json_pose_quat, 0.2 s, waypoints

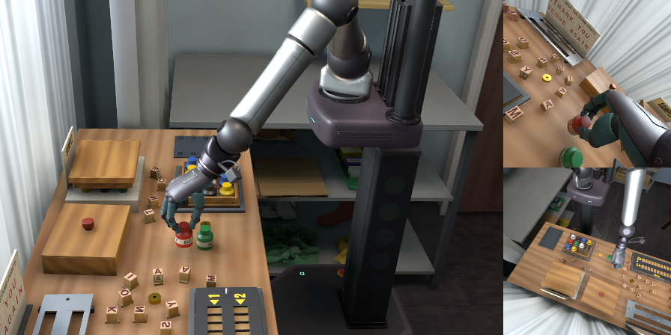R 490 397 887, 0 0 -100, 98 21 0, 18, tips 15 31 124, 24 63 125, 6 64 125, -9 41 58, -21 41 52. Base. Camera 465 1538 1693, -9 -86 -50, -100 8 5
{"arm": {"position": [0.490, 0.397, 0.887], "rotation": [0.001, 0.630, 0.777, 0.000], "gripper": 0.018, "thumb": [0.015, 0.031, 0.124], "index": [0.024, 0.063, 0.125], "middle": [0.006, 0.064, 0.125], "ring": [-0.009, 0.041, 0.058], "little": [-0.021, 0.041, 0.052]}, "base": [0.000, 0.000, 0.000]}

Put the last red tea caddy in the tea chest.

{"arm": {"position": [0.482, 0.290, 0.911], "rotation": [0.001, 0.563, 0.827, 0.000], "gripper": 0.003, "thumb": [0.016, 0.048, 0.119], "index": [0.023, 0.056, 0.123], "middle": [0.006, 0.055, 0.122], "ring": [-0.009, 0.041, 0.057]}, "base": [-0.001, 0.001, 0.000]}
